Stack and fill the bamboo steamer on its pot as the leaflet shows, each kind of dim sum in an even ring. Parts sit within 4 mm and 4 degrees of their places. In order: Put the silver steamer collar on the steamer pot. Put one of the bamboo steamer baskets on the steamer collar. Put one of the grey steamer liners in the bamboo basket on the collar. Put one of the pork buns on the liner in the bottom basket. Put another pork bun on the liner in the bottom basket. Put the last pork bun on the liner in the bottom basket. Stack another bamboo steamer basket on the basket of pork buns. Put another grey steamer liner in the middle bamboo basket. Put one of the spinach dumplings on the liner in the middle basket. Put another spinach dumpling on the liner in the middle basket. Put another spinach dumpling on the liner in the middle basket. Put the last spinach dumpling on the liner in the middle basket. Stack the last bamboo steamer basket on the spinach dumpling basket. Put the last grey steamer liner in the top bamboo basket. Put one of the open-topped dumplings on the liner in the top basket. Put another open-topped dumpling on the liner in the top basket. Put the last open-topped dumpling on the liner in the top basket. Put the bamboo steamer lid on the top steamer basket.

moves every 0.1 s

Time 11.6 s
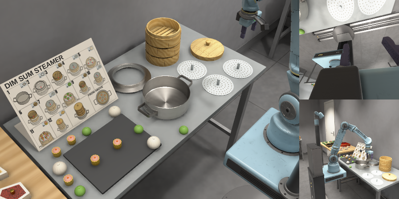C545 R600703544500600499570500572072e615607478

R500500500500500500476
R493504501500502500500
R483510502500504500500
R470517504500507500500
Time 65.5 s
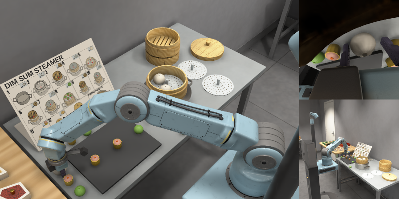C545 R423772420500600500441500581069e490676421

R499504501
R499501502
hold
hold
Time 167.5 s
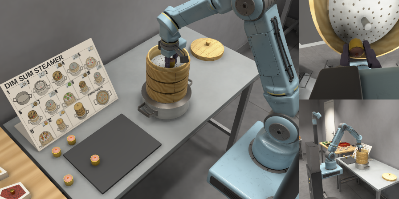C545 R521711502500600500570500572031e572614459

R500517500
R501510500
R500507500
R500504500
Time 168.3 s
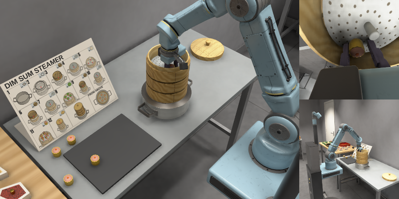C545 R521717502500600500570500572041e569616461

hold
R499499499
R498497498
R498486498
R499474499
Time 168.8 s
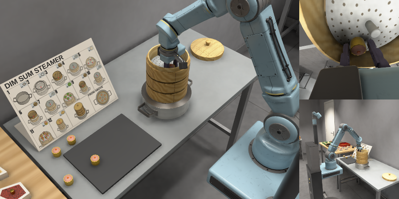C545 R520714501500600500570500572041e570615460

R499461499
R496454497500500500507
R489458488
R481470479
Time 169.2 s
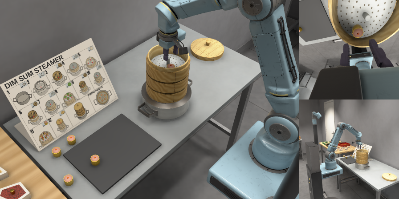C545 R518696499500600500570500572048e576611454

R473487472
R470503469
R469519467
R469529467
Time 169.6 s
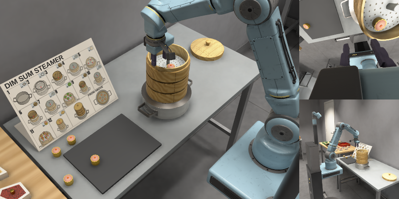C545 R506696486500600500570500572048e570612450

R469533467
R470533467
R470534468
R470534468
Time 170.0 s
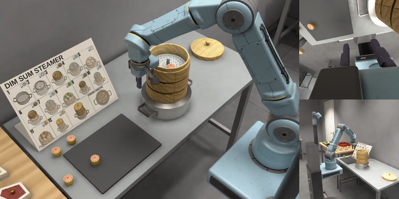C545 R493711471500600500570499572048e558618448

R470535467
R471533468
R470534468499500500500
R470534469
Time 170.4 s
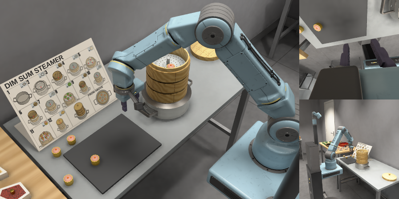C545 R480726457501600500570499572048e544628444

R471534468
R470534467
R470535468
R471534469
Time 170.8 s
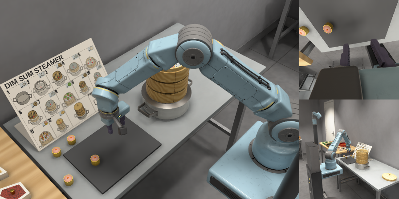C545 R467741443501600500570499572048e531641438

R470534468
R471534469
R476528474
R482521481
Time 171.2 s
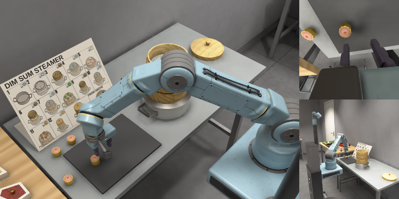C545 R456754431501600500569499572048e520657430

R488513488
R494507494
R498502498
R499501499
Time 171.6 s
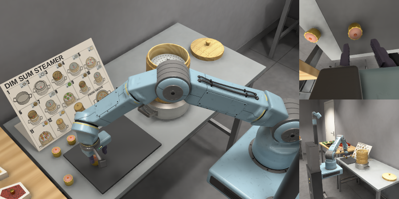C545 R452759426501600500569500572048e518662428

hold
hold
hold
R495507506
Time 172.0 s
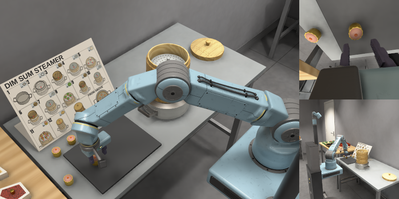C545 R451759426500600500569500572048e518662428

R490515510
R492520509
R496519504
R499514501
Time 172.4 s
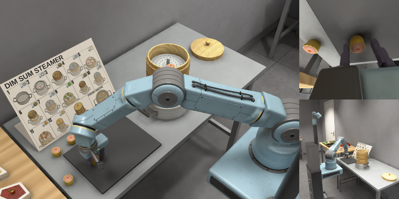C545 R448767429501600500569500572048e515669429

R500510501500501501490
R501505501
R501501502500500500500
hold
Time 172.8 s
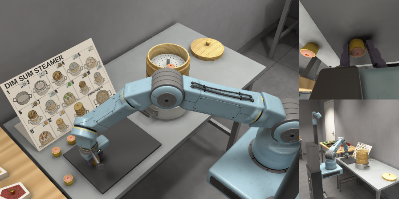C545 R449769430500600500570500572038e515671430

R500500500
R500500500500500500496
hold
hold
hold
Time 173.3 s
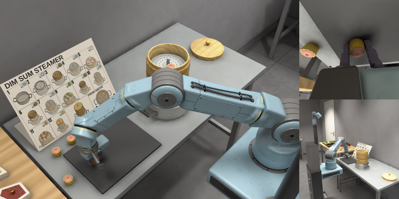C545 R449769430500600500570500572034e515671430

hold
hold
R500500500500500500497
hold
hold
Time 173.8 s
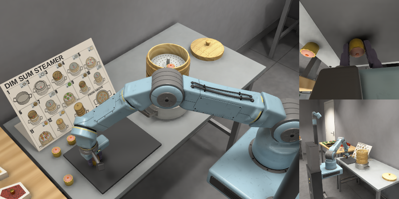C545 R449769430500600500570500572033e515671430

hold
hold
hold
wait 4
R500491500
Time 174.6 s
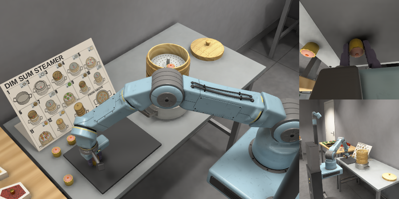C545 R449769430500600500570500572031e515671430

R501481501
R506471508
R512467517501499499500
R518464527
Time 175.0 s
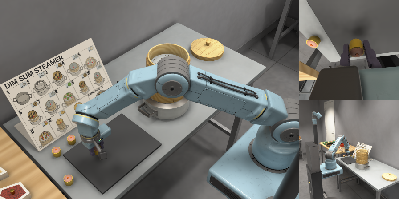C545 R451757433500600501569499572031e518661432

R522466532
R524467535
R524467535
R524466536
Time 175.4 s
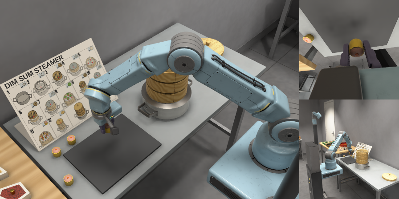C545 R462741450500600501569499572031e527646440

R524466536
R524467536
R524467535
R524467536
